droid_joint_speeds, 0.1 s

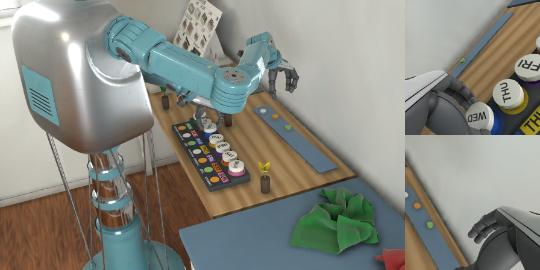R joints 28 72 -29 112 51 -64 40, 468 -402 243, 0 0 -100, 100 -9 0, 54, tips 15 12 125, 21 81 125, 4 81 125. L joints 42 -5 -83 81 8 -69 56, 363 -158 71, 0 0 -100, -85 53 0, 43, tips 15 -17 124, 21 -75 125, 4 -75 125. Torso joints 413. Base. Camera -688 -1311 983, 56 64 -52, 72 -69 -8

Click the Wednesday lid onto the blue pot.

[0.00, 0.00, 0.00, 0.00, 0.00, 0.00, 0.00, 0.44, 0.000, 0.000, 0.000, 0.000, 0.000, 0.000, 0.000, 0.000, 0.000, 0.03, 0.00, -0.10, -0.06, 0.01, 0.08, 0.09, 0.70, 0.000, 0.000, 0.000, 0.000, 0.000, 0.000, 0.000, 0.000, 0.000, 0.001, 0.000, 0.000, 0.00]
